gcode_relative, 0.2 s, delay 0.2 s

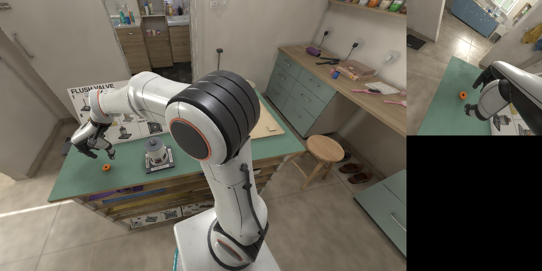R 517 389 102, -1 0 -100, 42 91 -1, 34, tips 21 28 177, 22 105 178, 9 62 105, -14 57 93, -30 56 85. Camera 14 129 647, 62 -25 -75, -37 -93 0

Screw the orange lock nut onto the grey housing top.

G91 G1 X0.7 Y4.0 Z-14.2 A-0.2 B0.0 C0.1 S33.5
